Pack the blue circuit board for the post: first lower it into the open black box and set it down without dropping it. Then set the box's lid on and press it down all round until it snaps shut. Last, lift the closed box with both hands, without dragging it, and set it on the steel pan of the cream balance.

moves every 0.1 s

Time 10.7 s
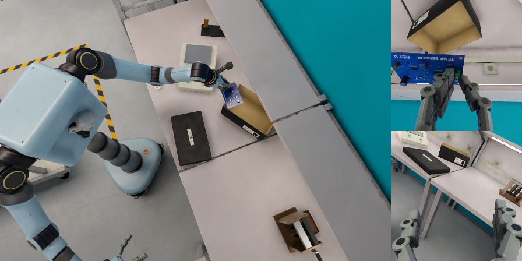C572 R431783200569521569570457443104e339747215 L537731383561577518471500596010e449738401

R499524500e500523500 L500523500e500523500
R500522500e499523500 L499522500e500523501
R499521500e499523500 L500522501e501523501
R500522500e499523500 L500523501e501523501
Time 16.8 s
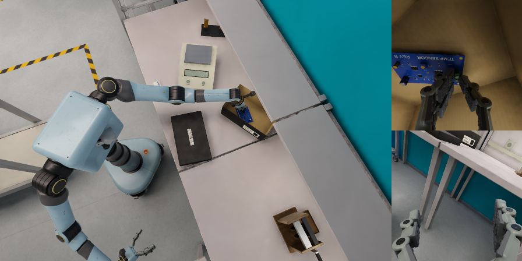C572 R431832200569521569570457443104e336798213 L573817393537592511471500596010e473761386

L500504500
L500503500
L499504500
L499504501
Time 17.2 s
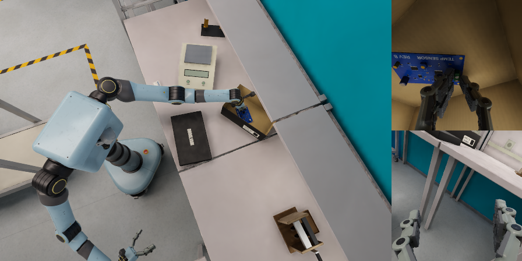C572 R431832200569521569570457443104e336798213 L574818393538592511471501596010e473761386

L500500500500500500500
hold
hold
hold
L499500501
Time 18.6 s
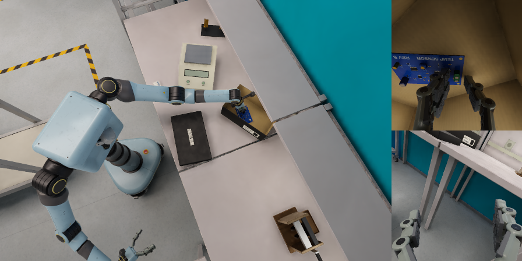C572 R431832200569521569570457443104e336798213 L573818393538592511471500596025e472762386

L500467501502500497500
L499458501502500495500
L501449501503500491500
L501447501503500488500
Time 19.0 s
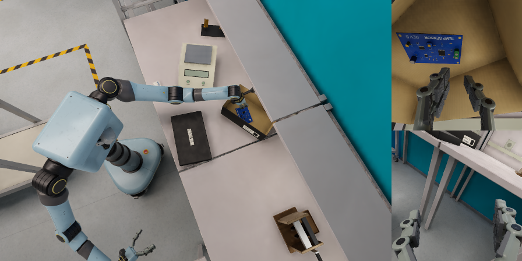C572 R431832200569521569570457443104e336798213 L574802393544589514471499596025e470766388

L501451501502497486500
L500457502500493484500
L498471502494484485500
L495484502487476486500
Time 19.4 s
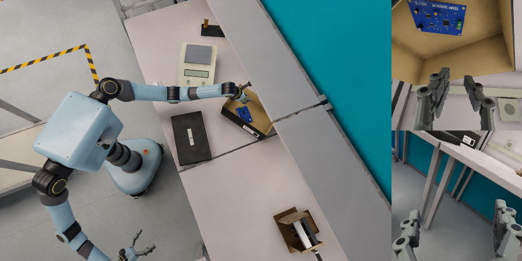C572 R431832200569521569570457443104e336798213 L573785393559578519462506592025e467772392

L494495503481470487500
L493499503478467487516
L493500503478466487500
L492501502478467487500
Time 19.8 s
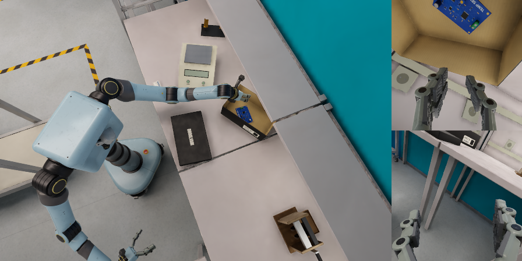C572 R431832200569521569570457443104e336798213 L571784394563574524434534567031e464777393

L492501502478467486500
L491501503477467486500
L491500503477467486500
L491500503477467485500
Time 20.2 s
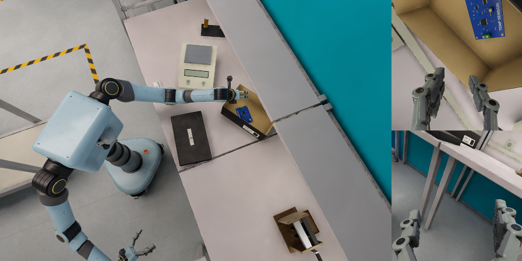C572 R431832200569521569570457443104e336798213 L567784396564570532424564512041e462781393

L490500502478467485500
L490500502478468485500
L489500502477468485500
L489500502477468485500
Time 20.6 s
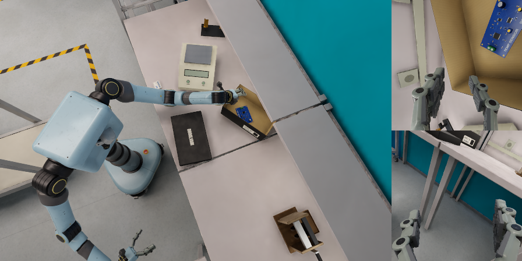C572 R431832200569521569570457443104e336798213 L563784396562567540446574460041e460783392

L488501502477467485500
L488501501478467486500
L487501501478467486500
L487501501478467486500
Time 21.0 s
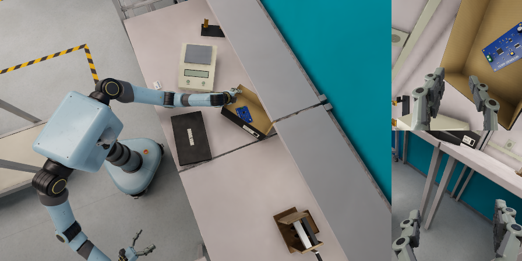C572 R431832200569521569570457443104e336798213 L558785397556569546488562422041e460784390

L486502501478467485500
L486502501478467486500
L486502500479467486500
L487501500479466487500
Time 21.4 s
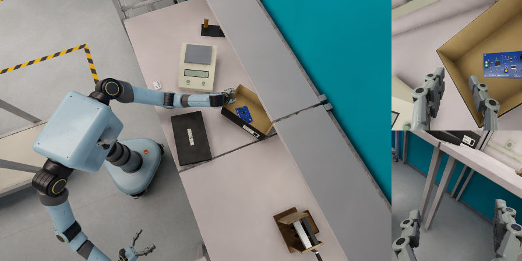C572 R431832200569521569570457443104e336798213 L553786397549572549537534413041e460784389

L487502499480466487500
L488501500481468488500
L491501500485475490500
L494500501490483493500
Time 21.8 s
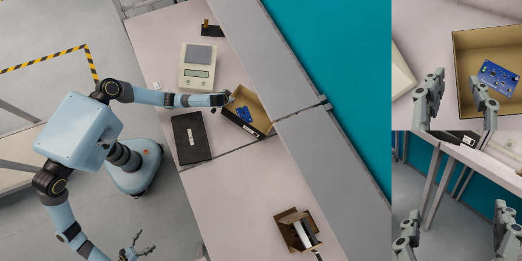C572 R431832200569521569570457443104e336798213 L548786397540577549574505433041e461783389

hold
L499500500499497499500
hold
hold
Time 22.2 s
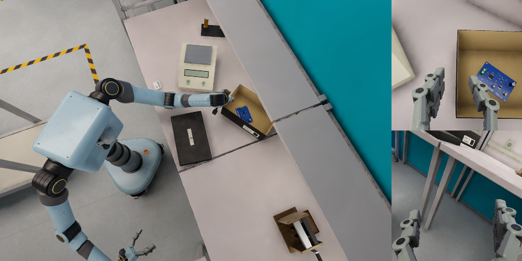C572 R431832200569521569570457443104e336798213 L548787397539578549579500438041e461783388

hold
L499506500500500500490
L500513500
L500522500
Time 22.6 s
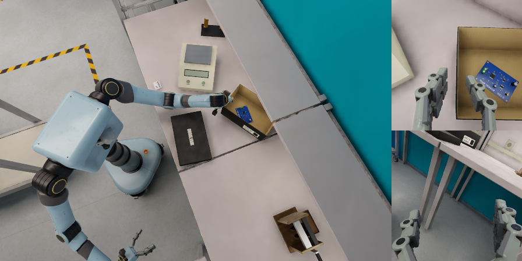C572 R431832200569521569570457443104e336798213 L548790397539578549579500438031e460784389

L500525500
L500524500
L500518500
L500510500
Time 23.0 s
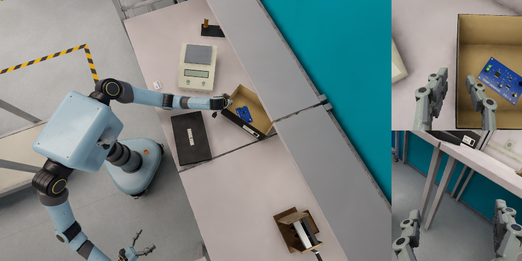C572 R431832200569521569570457443104e336798213 L548798397538578549579500439031e457788389

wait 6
L499499500
hold
hold
L500499501
hold
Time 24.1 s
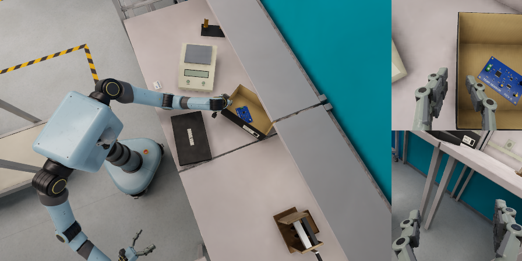C572 R431832200569521569570457443104e336798213 L548799397539578549579500438031e457788389

L500499500500501500469
hold
L500500500500500500500
hold
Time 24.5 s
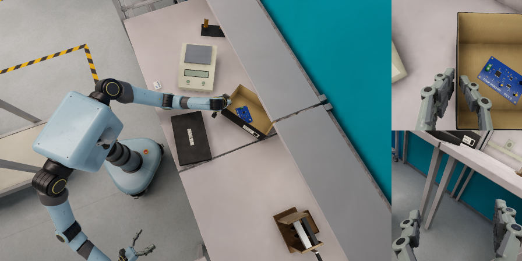C572 R431832200569521569570457443104e336798213 L548799397539578549578500438004e457788389

hold
L499499500
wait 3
L500500499500502500500
L499500497500504500500
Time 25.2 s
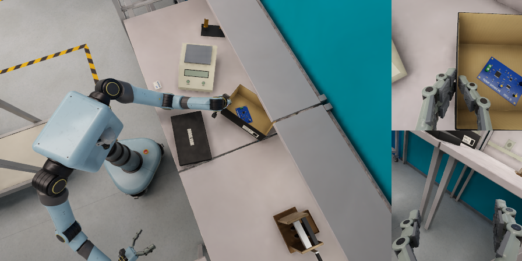C572 R431832200569521569570457443104e336798213 L548799397539578549578500438003e457788389

L499499493500507500500
L499499489500510501500
L499500485500513501500
L500500482500515501500
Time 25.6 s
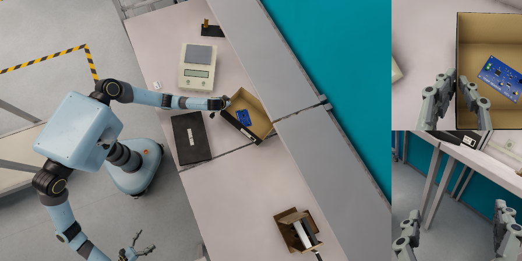C572 R431832200569521569570457443104e336798213 L548799393544578544570500429003e455790390

L501500480500517500500
L501500479500518500500
L501500478500518500500
L502499477500518500500
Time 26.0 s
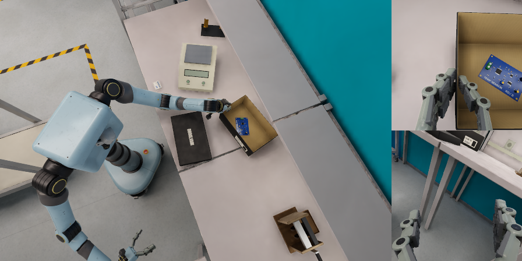C572 R431832200569521569570457443104e336798213 L548799385553578533554499416003e453793391

L503500475500518500500
L504499474500518500500
L504500474501518500500
L504499473500518500500
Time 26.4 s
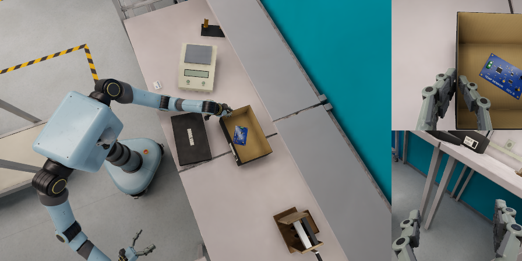C572 R431832200569521569570457443104e336798213 L550799374560578518530500405003e452794389

L505499472500518500500
L505499470500518500500
L505500469500518500500
L504500468500518500500
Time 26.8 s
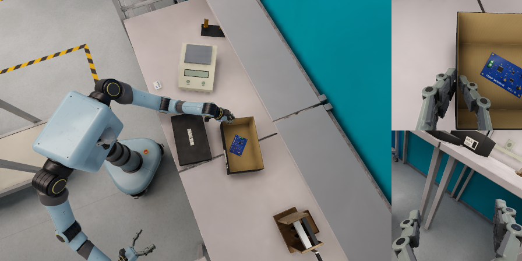C572 R431832200569521569570457443104e336798213 L552799362562578503506499400003e452794386

L505499467500518500500
L505499465500517500500
L505499464501517500500
L504500462500518500500
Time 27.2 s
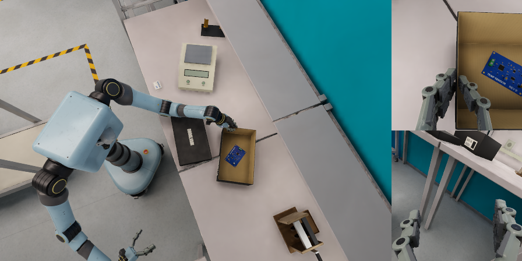C572 R431832200569521569570457443104e336798213 L554799349561579489482500402003e454792379

L504499461500518500500
L503500460500517500500
L503499458500517499500
L502499458500518500500
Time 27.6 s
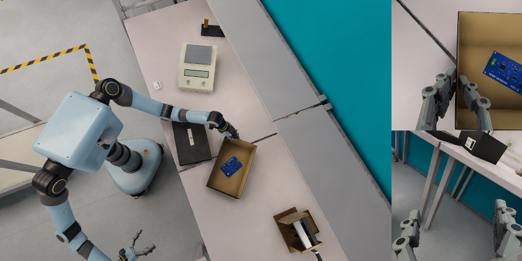C572 R431832200569521569570457443104e336798213 L556799333556579475459500409003e457789371

L501499456500518500500
L501499456500517500500
L500499453499517500500
L499499453499517500500
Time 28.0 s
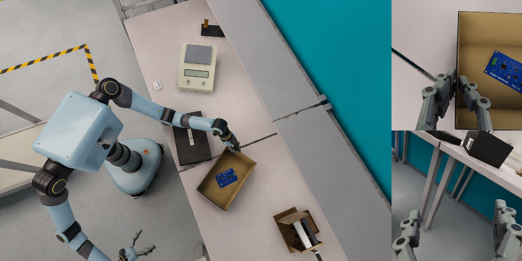C572 R431832200569521569570457443104e336798213 L557799315548579462438500421003e460783362

L498499452499517499500
L497500452500517499500
L496499451500517500500
L495499453500516500500
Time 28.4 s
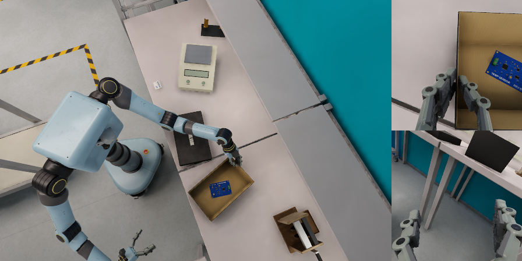C572 R431832200569521569570457443104e336798213 L556799295538579451421500438003e463773352

L495500459500514500500
L495500467500511500500
L496500478500507500500
L497500486500504500500
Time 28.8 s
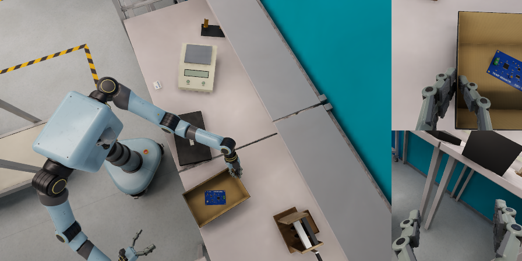C572 R431832200569521569570457443104e336798213 L554799281530579446412500452003e466760345

L499499495500502500500
hold
hold
hold
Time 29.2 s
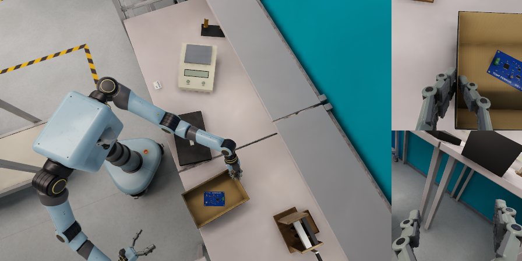C572 R431832200569521569570457443104e336798213 L554799279528579445412500453003e466758344

L500500500500500500525
hold
hold
hold
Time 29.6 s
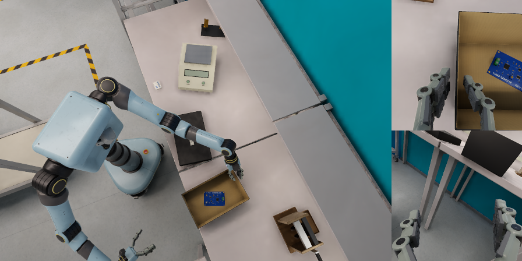C572 R431832200569521569570457443104e336798213 L554799279528579445412500453030e466758344

hold
hold
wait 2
R500498500 L499497500
R500493500e500494500 L500492500e499495501
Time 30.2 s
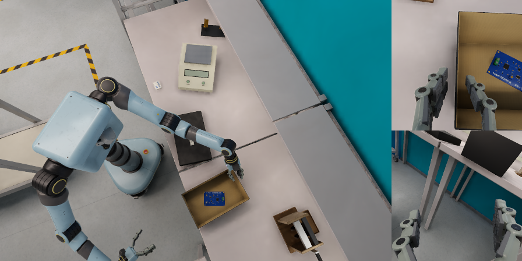C572 R431831200569521569570457443104e336798213 L554798279528579445412499453031e466758344

R500486500e500487501 L500485500499500499500e499485501
R499479500e501480501 L500478501e499474501
R499475501e500476501 L499474501e499468501
R500470501e498475500 L499470501e500466500
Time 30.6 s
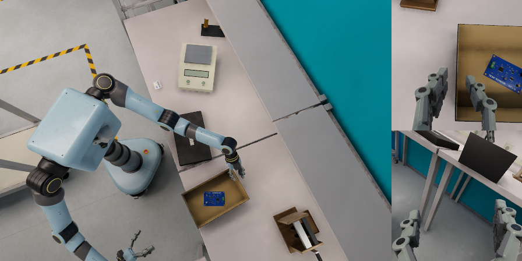C572 R431824200569521569570457443104e336791213 L554791279529578445412500453031e466749345

R500471500e498476500 L500471500e500466500
R499476500e500478500 L500475500e500467500
R499479500e501479501 L499479501e500468500
R500478500e502478502 L499478501e500467500
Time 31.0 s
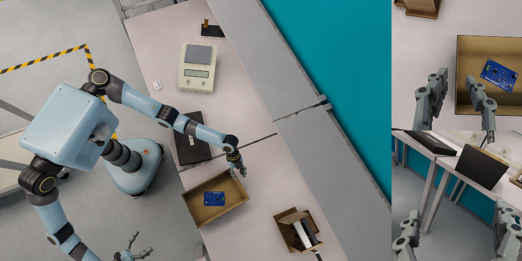C572 R431813199569521569570457443104e335781213 L554780279529578445411500454031e466736345

R500477500e502477501 L500477501e500463500
R500478501e502478501 L499476501e502450499
R500477500e501477501 L499474501e502446499
R500476500e501476501 L499470500500500499500e501453499
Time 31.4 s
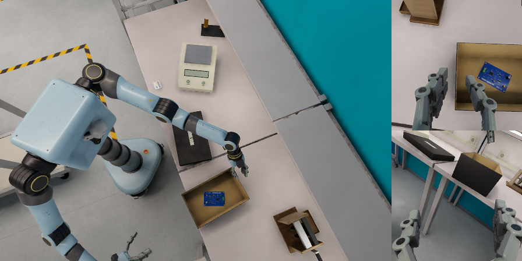C572 R431804199569521569570457443104e336772213 L555770279529578444411500454031e466718345

R499476500e500476501 L499470501e499466500
R499476501e500477501 L499470500e499472500
R499477500e500477500 L499472501500500499500e499475500
R500480500e503478501 L499476500e498479500
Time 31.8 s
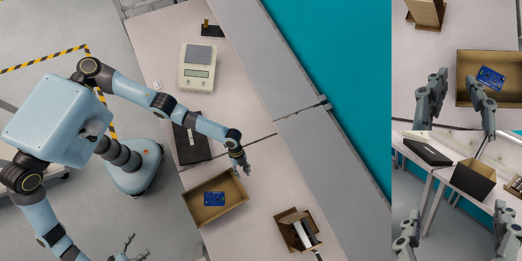C572 R431794200569521569570457443104e336762214 L554758279530578444411501454031e466705345

R500486500e504481502 L499483501e498485501
R500493501e503490502
L500498500
L500500500
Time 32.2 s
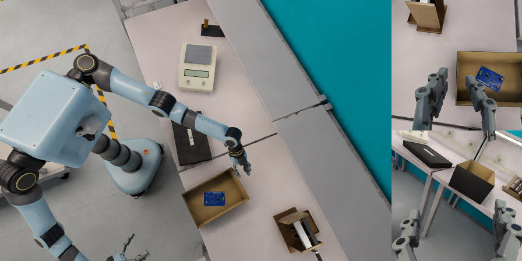C572 R431792200569521569570457443104e337758214 L554756280530578445411501454031e465702345

hold
hold
hold
L498504505499499503469e498515503
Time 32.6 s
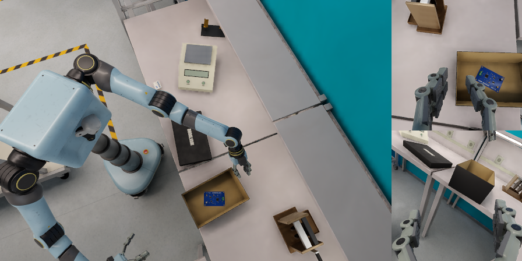C572 R431792200569521569570457443104e337758214 L554755279530578444411501454031e465702345

L494511512499498506500
L489522523498496511500
L485529531497494514500
L482536537497493515500
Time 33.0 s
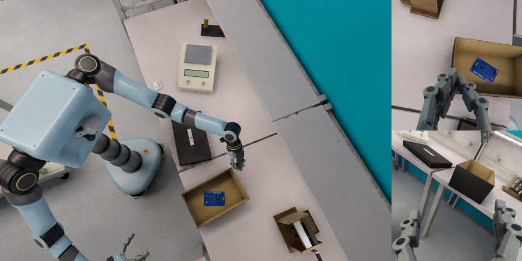C572 R431792200569521569570457443104e337758214 L550764289521580444416486448000e464718350

L480539539498492514500
L478540540498492513500
L477540540499492513500
L477541539499493514500
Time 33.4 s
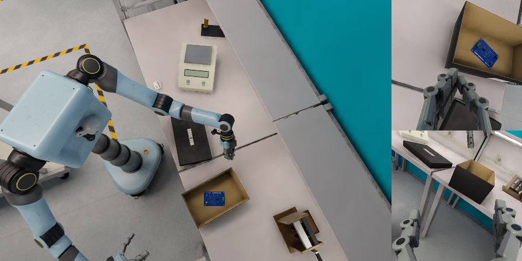C572 R431792200569521569570457443104e337758214 L541780304513582444426471440000e459737360

L477541538500493515500
L477541538500492516500
L477539538500491517500
L478537538499490517500
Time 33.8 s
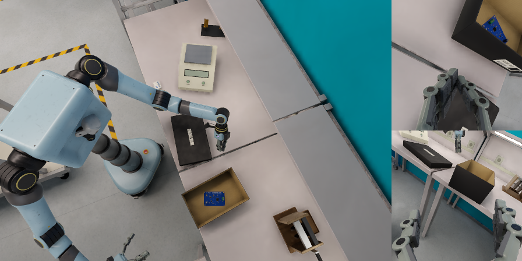C572 R431792200569521569570457443104e337758214 L533794318503583445439457433000e455746370

L480534535499490515500
L485526527499492511500
L491516518500494508500
L496507508500497504500
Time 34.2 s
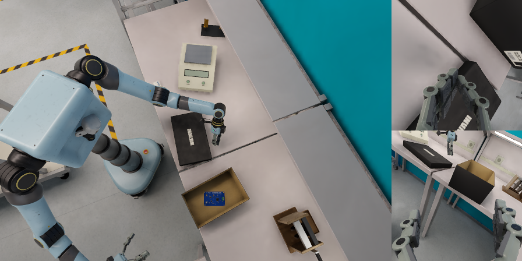C572 R431792200569521569570457443104e337758214 L527805329495582443455447428000e452750378

hold
hold
hold
L500505500
L500511500
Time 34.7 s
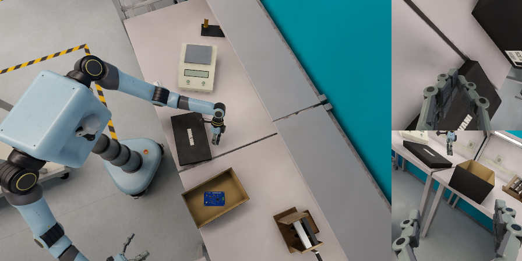C572 R431792200569521569570457443104e337758214 L526806329495582443456447427000e452750378

L499519500
L498522500
L494519499
L490511498
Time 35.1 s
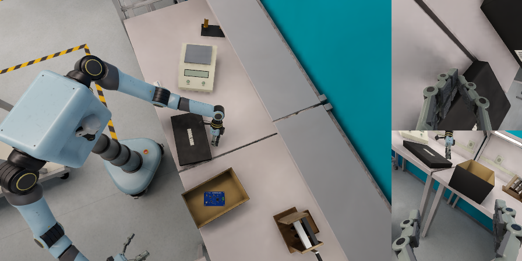C572 R431792200569521569570457443104e337758214 L526815329494582443456447427000e453749377

L485505494500501500500
L480502491500503500500
L477500488500506500500
L475500487500507500500
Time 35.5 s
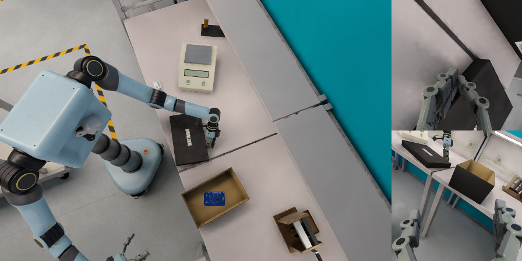C572 R431792200569521569570457443104e337758214 L518816326492582444453447429000e447755377

L474499487500507500500
L473500487500507500500
L473500488500507500500
L474500488499507501500
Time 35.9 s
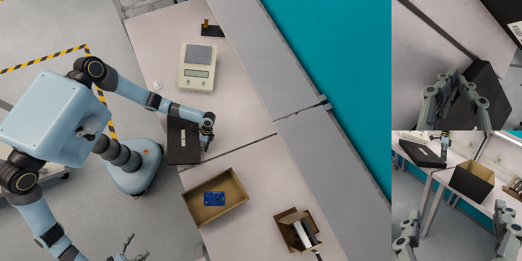C572 R431792200569521569570457443104e337758214 L509816321488583445447448433000e440761376

L473500489499507501500
L474500490500507501500
L477499492500506500500
L483499494500505500500
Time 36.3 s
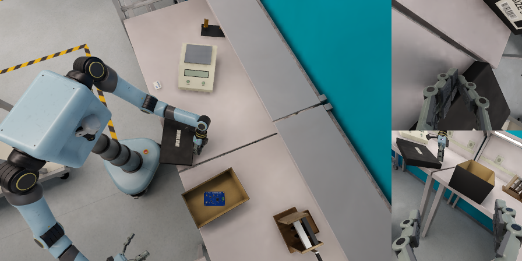C572 R431792200569521569570457443104e337758214 L498816317482582446441447439000e433765374

L490497497
L498492498
L503482499
L506474500
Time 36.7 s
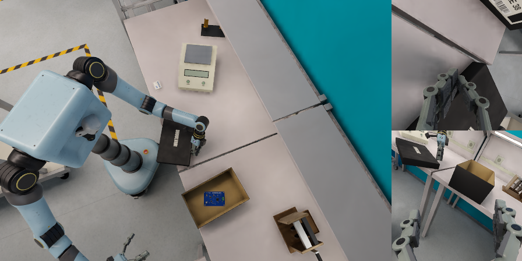C572 R431792200569521569570457443104e337758214 L496814316481582447440447440000e432766374

L506474500
L504481500
L502490500
hold
